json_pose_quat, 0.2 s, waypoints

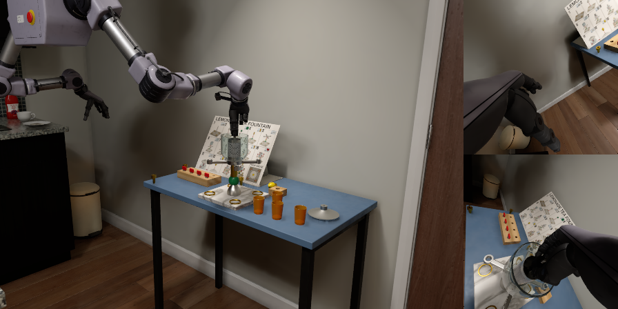R 490 -432 278, 0 0 -100, 75 66 0, 19, tips 15 30 124, 22 63 125, 5 64 125, -12 43 56, -28 40 51. L 346 344 270, 0 0 -100, -100 0 0, 96, tips 15 12 123, 26 -105 124, 5 -106 125, -16 -106 122, -40 -102 103. Base. Camera -673 -1414 562, 74 63 -24, 65 -76 1
{"right": {"position": [0.490, -0.432, 0.278], "rotation": [0.002, -0.409, -0.912, 0.001], "gripper": 0.019, "thumb": [0.015, 0.030, 0.124], "index": [0.022, 0.063, 0.125], "middle": [0.005, 0.064, 0.125], "ring": [-0.012, 0.043, 0.056], "little": [-0.028, 0.040, 0.051]}, "left": {"position": [0.346, 0.344, 0.270], "rotation": [0.000, -0.707, 0.707, 0.000], "gripper": 0.096, "thumb": [0.015, 0.012, 0.123], "index": [0.026, -0.105, 0.124], "middle": [0.005, -0.106, 0.125], "ring": [-0.016, -0.106, 0.122], "little": [-0.040, -0.102, 0.103]}, "base": [0.000, 0.000, 0.000]}

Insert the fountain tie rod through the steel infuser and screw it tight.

{"right": {"position": [0.489, -0.432, 0.278], "rotation": [0.004, -0.569, -0.822, 0.004], "gripper": 0.005, "thumb": [0.018, 0.048, 0.118], "index": [0.021, 0.052, 0.122], "middle": [0.005, 0.054, 0.121], "little": [-0.027, 0.040, 0.051]}}
